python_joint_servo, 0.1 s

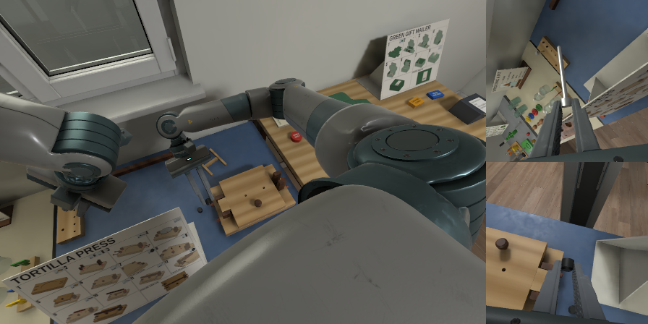R joints 57 32 -81 99 -81 97 75, 395 -123 176, -63 8 -77, 13 99 0, 19. L joints 119 6 -123 133 89 -86 67, 460 134 389, 35 48 -80, -68 -46 -57, 17. Torso joints 846. Base. Head -39 57. Camera 111 -45 817, 42 -34 -84, -63 -78 0
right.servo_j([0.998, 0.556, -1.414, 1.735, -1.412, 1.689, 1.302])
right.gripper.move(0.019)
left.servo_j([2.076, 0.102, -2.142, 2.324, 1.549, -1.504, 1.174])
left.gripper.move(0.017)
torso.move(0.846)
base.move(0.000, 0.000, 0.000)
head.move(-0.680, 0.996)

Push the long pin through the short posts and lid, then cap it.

right.servo_j([0.974, 0.560, -1.420, 1.618, -1.438, 1.672, 1.207])
right.gripper.move(0.000)
left.servo_j([2.124, 0.077, -2.034, 2.369, 1.646, -1.484, 1.235])
left.gripper.move(0.000)
torso.move(0.847)
base.move(0.000, 0.000, 0.001)
head.move(-0.678, 0.996)
